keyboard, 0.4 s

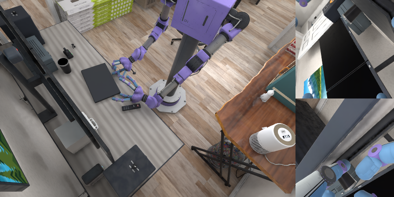R -176 1184 893, -77 48 -42, -42 -88 -23, 15, tips 0 0 179, 34 0 132, 0 35 132, -34 0 132. L -89 1084 685, -91 -3 41, -3 100 1, 195, tips 0 110 179, 110 0 179, 0 -110 179, -110 0 179. Camera 1209, 9 87 48, 99 -10 0

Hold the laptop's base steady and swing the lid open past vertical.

R> a4 s2 L> a3 w4 e1
